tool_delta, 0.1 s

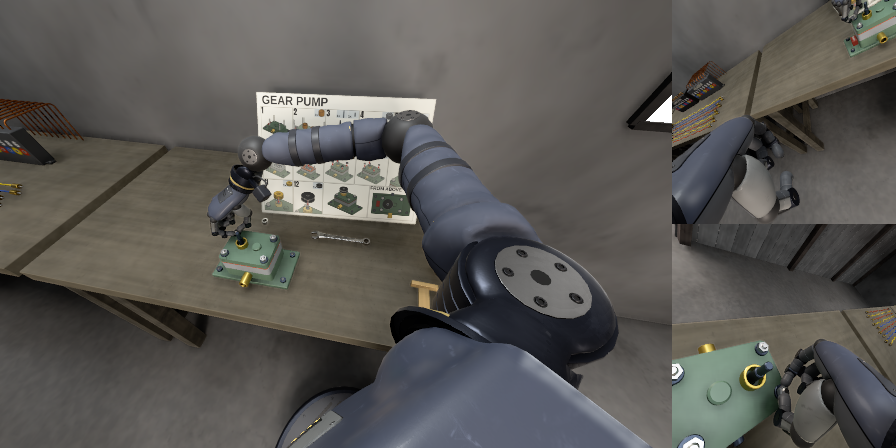R -258 468 389, 0 100 0, -90 0 -44, 2, tips 15 34 107, 19 57 109, 6 44 63, -10 42 57, -22 41 51. L -532 314 -85, 0 100 0, 21 0 -98, 9, tips 18 -30 107, 18 -64 107, 7 -43 74, -10 -40 66, -22 -39 60. Base. Head -42 48. Camera 1414, 0 74 67, 100 0 0

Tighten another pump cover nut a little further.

R496499502500500520498t506524483i505476481m500501499r500500500l500500500 L500499500500500500501t500500500i500500500m500500500r500500500l500500500
